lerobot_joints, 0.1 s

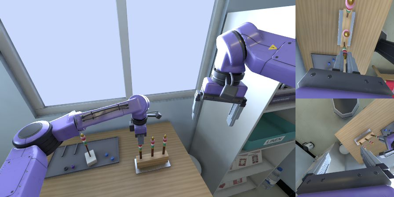R joints 140 24 69 80 90 125 -173, 478 -100 449, 0 0 -100, 0 100 0, 94. L joints 95 40 91 94 -47 -116 -155, 529 157 215, 0 0 -100, -93 -37 0, 13. Torso joints 718. Base. Camera 138 22 698, 83 21 -51, 24 -97 0
{"right_j1.pos": 139.9, "right_j2.pos": 24.2, "right_j3.pos": 68.6, "right_j4.pos": 79.8, "right_j5.pos": 89.8, "right_j6.pos": 124.7, "right_j7.pos": -172.6, "right_grip.pos": 100, "left_j1.pos": 95.1, "left_j2.pos": 39.9, "left_j3.pos": 91.4, "left_j4.pos": 93.7, "left_j5.pos": -46.9, "left_j6.pos": -115.9, "left_j7.pos": -155.5, "left_grip.pos": 14, "t1.pos": 717.9, "forward.pos": 0.0, "left.pos": 0.0, "turn_left.pos": 0.0}

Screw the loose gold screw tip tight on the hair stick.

{"right_j1.pos": 139.9, "right_j2.pos": 24.2, "right_j3.pos": 68.6, "right_j4.pos": 79.8, "right_j5.pos": 89.8, "right_j6.pos": 124.7, "right_j7.pos": -172.6, "right_grip.pos": 100, "left_j1.pos": 95.3, "left_j2.pos": 39.7, "left_j3.pos": 91.2, "left_j4.pos": 93.6, "left_j5.pos": -46.9, "left_j6.pos": -115.7, "left_j7.pos": -154.5, "left_grip.pos": 25, "t1.pos": 717.9, "forward.pos": 0.0, "left.pos": 0.0, "turn_left.pos": 0.0}
